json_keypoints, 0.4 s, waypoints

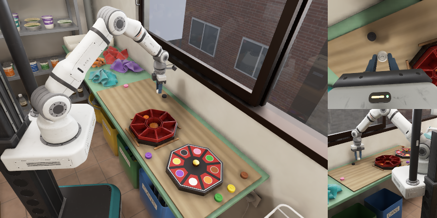R 520 395 916, 0 0 -100, 21 -98 0, 31. Base. Camera 397 -691 1601, 12 79 -61, 99 -10 6
{"arm": {"points": [519.7, 394.7, 1035.5, 514.8, 420.0, 915.6, 525.6, 370.1, 915.5]}, "base": [0.0, 0.0, 0.000]}

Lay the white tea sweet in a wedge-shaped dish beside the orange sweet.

{"arm": {"points": [501.5, 228.1, 1030.3, 507.6, 252.1, 910.3, 494.6, 204.1, 910.3]}}
